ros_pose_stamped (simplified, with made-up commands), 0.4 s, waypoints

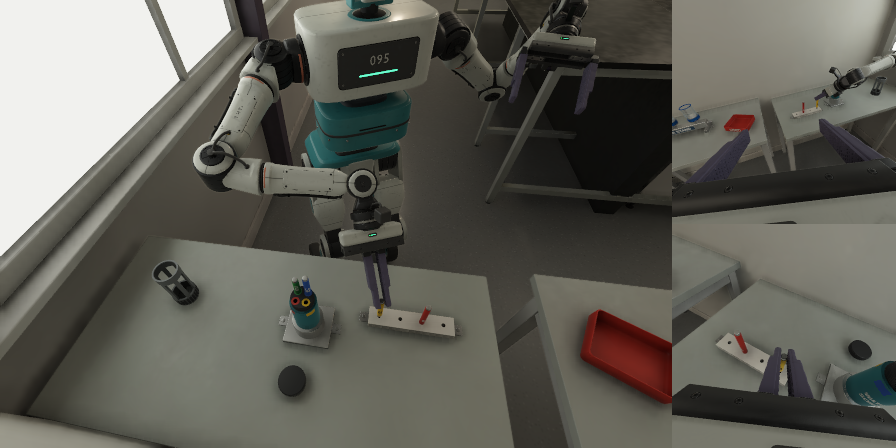R 593 -147 866, 71 -5 -70, -7 -100 0, 12. L 353 331 1113, 70 -57 -42, -62 -78 2, 128. Base. Camera 842 -303 1487, -61 15 -78, 29 96 -4
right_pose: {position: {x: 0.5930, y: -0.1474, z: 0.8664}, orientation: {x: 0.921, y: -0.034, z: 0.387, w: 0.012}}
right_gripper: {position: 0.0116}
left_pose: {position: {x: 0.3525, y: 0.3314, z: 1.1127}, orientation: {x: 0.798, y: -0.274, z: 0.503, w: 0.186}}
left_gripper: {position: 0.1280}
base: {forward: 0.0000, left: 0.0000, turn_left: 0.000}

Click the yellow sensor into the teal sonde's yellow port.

right_pose: {position: {x: 0.5829, y: -0.2186, z: 0.9914}, orientation: {x: 0.920, y: 0.051, z: 0.388, w: -0.022}}
right_gripper: {position: 0.0000}
left_pose: {position: {x: 0.3524, y: 0.3314, z: 1.1129}, orientation: {x: 0.798, y: -0.274, z: 0.503, w: 0.186}}
base: {forward: 0.0000, left: -0.0001, turn_left: 0.000}
